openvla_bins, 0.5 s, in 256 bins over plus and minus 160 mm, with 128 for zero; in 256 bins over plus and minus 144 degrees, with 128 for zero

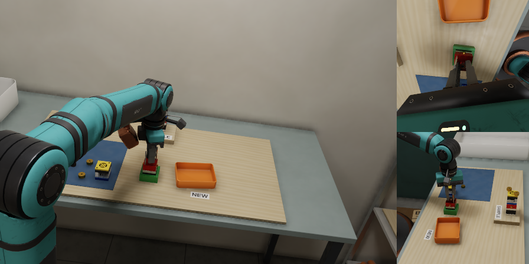R -151 80 1226, -13 83 54, 29 55 -78, 15. Camera 1652, 13 -84 -53

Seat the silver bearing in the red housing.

129 121 124 128 128 128 69
